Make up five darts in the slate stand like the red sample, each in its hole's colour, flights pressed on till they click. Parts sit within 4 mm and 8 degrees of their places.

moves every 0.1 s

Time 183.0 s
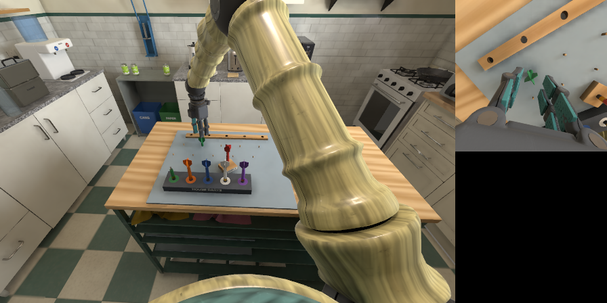C541 R470633444500600500567500425040e510505355 E477541

hold
hold
hold
hold
R499506499500500500494
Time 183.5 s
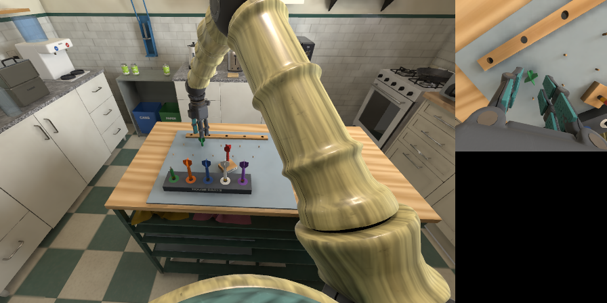C541 R470634444500600500567500425040e510505356 E477541

R499512499
R500518499
R500519500
R500517500
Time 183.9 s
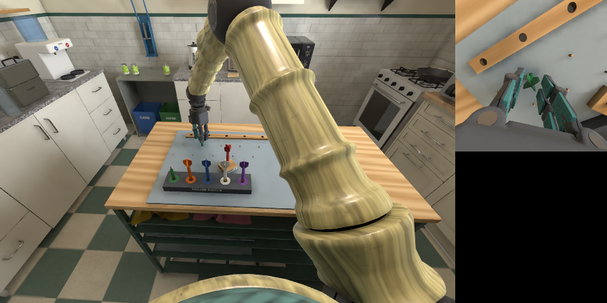C541 R470642444500600500567500425034e509509358 E477541

R500513499
R500508500
R500503500
hold
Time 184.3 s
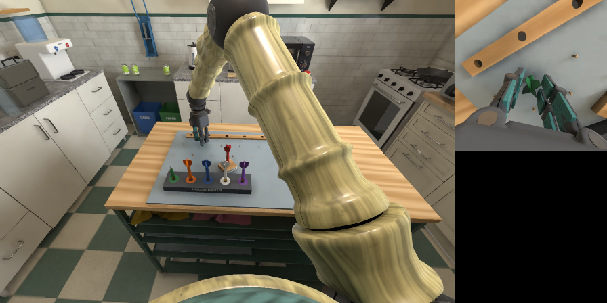C541 R470645444500600500567500425034e508512359 E477541

R500500499500500500466
hold
R500500500
hold
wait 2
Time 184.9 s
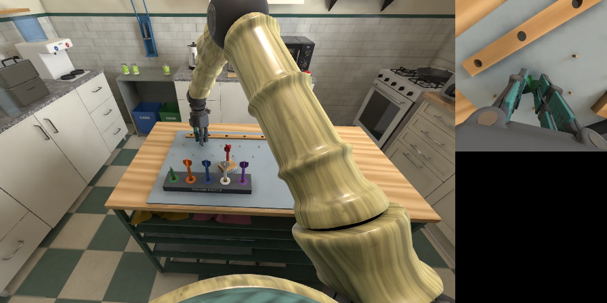C541 R470645444500600500567500425023e508512359 E477541

R500491500
R499481499
R497474492
R494472482
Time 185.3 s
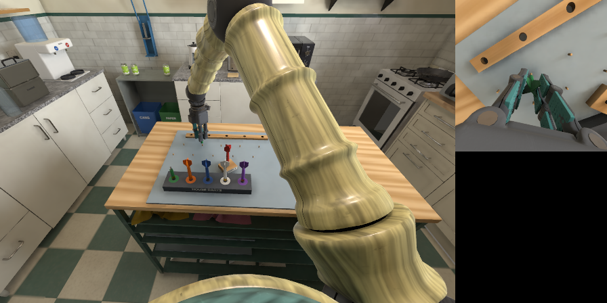C541 R469638442500600500567500425023e508507356 E477541

R489472469
R485473458
R482476452e494468467
R481478448
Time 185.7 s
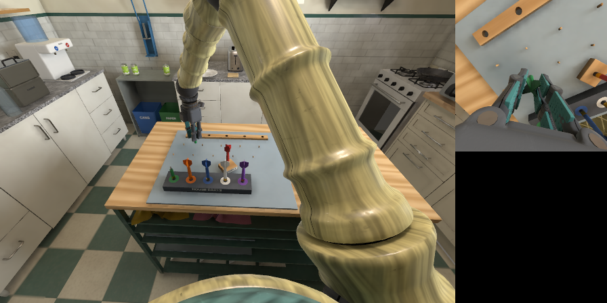C541 R463627426500600501567501425023e506493343 E477541

R481480447
R481482447
R481484448
R482486450499499500500
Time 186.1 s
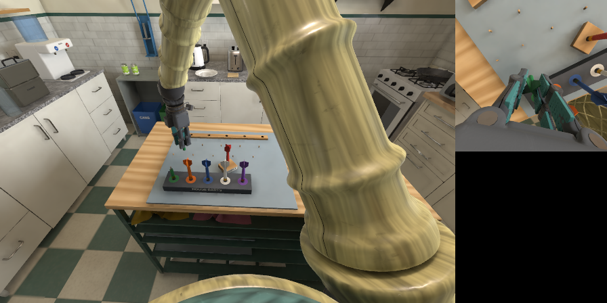C541 R455618403500600501566501425023e502481326 E477541

R484488455
R486490460
R488492468e498490480
R491495476e499493486
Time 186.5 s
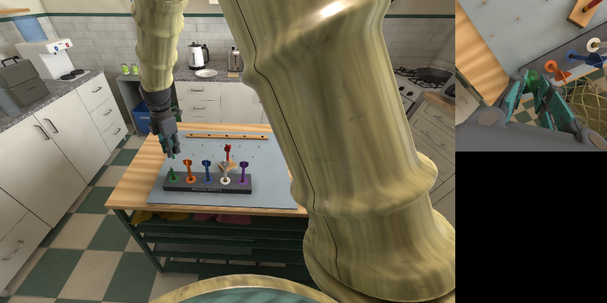C541 R449614385500600501567500426023e499474313 E477541

R494497484e499495490
R496498490e499497495
Re500499498
hold
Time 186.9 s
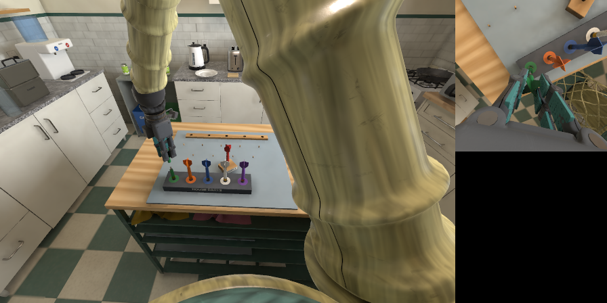C541 R447613380500600500567500426023e498473310 E477541

hold
hold
hold
hold
hold
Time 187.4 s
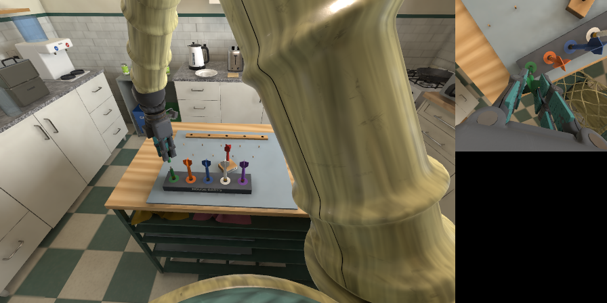C541 R447613380500600500567500426023e499473310 E477541

R499507499
R499514498
R499515499
R500511500
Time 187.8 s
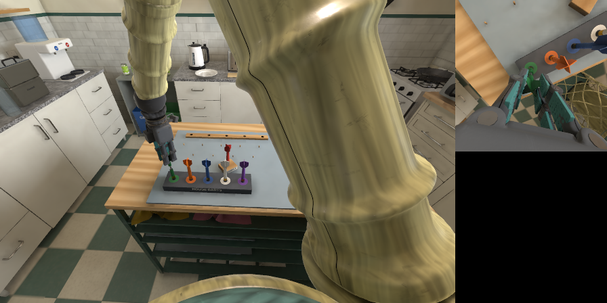C541 R447618380500600500567500426023e497474312 E477541

R500509499
R500507499
R500505500
hold
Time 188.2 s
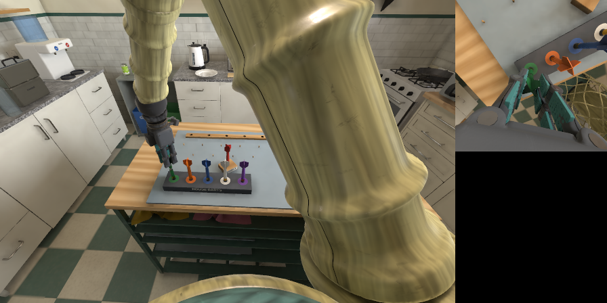C541 R447621380500600500567500426023e496476313 E477541

hold
hold
R500504500
R500508500
R500510499
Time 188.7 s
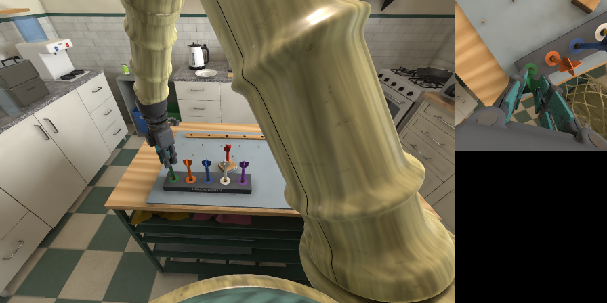C541 R447622380500600500567500426023e495477314 E477541

R500509500
R500508500
R500508500
hold
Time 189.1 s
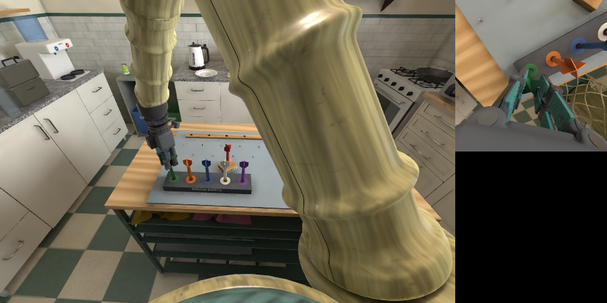C541 R447624380500600500567500426023e494477315 E477541

hold
R500501500
R499497500
R499495500
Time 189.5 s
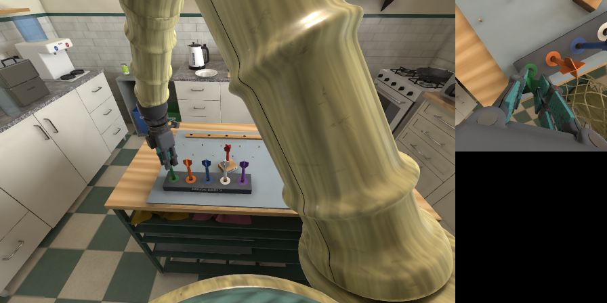C541 R447623380500600500567500426023e494477314 E477541

R500495500
hold
R500499500
hold
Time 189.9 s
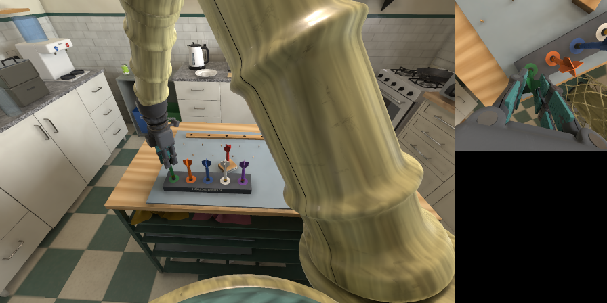C541 R447622380500600500567500426023e495477314 E477541

hold
R500502499
R500505499500500500514
R500504500
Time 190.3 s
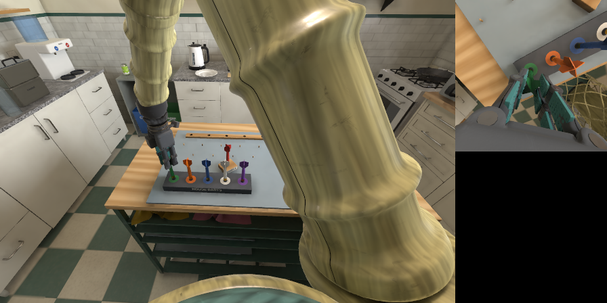C541 R447623380500600500567500426023e494477314 E477541

hold
hold
hold
hold
hold
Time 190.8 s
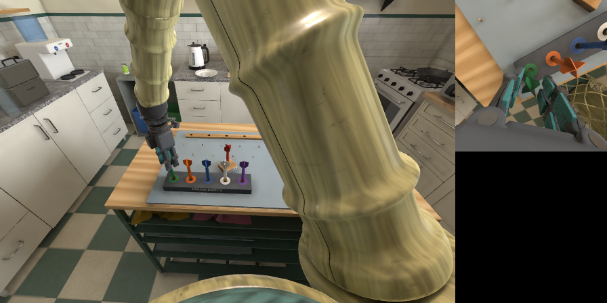C541 R447623380500600500567500426038e494477314 E477541

R500492500
R500483500500500500522
R500475503e510490492
R500469507e513489492
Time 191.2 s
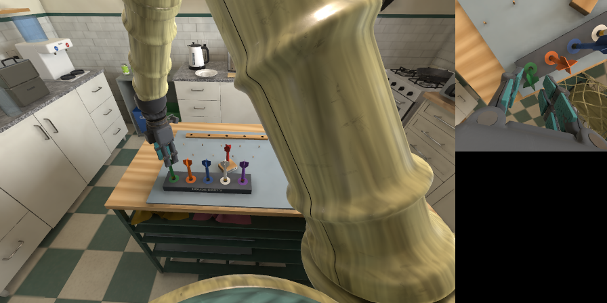C541 R447617380500600500567500426049e497474312 E477541

R500464513e513489493
R501463517e512491495
R501467516e510494497
R501475513e508496499
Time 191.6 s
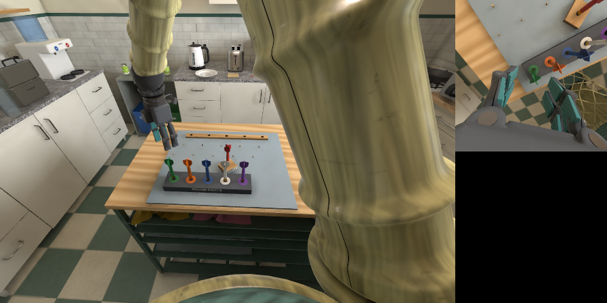C541 R447603386500600500567500426060e502470309 E477541

R500484510e505498500
R500490507e502499500
Re501500500
hold
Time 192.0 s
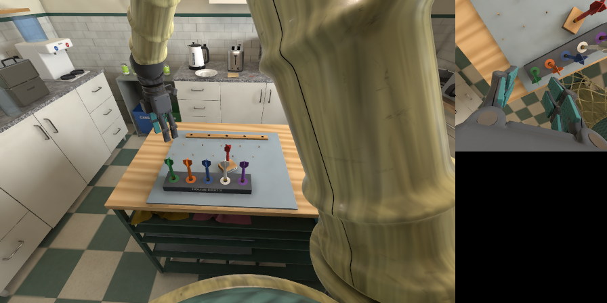C541 R447596390500600500567500426060e504470309 E477541

hold
hold
hold
hold
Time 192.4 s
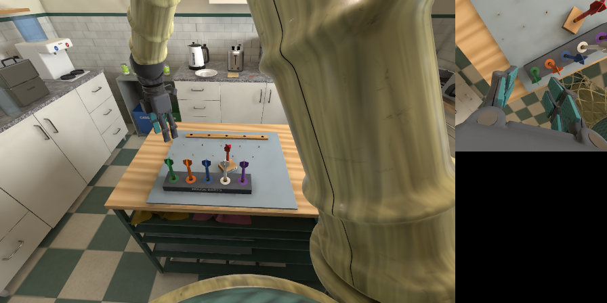C541 R447596390500600500567500426060e504470309 E477541

hold
hold
hold
hold
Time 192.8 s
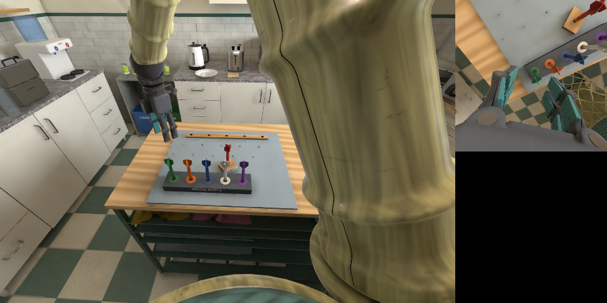C541 R447596390500600500567500426060e504470309 E477541

done
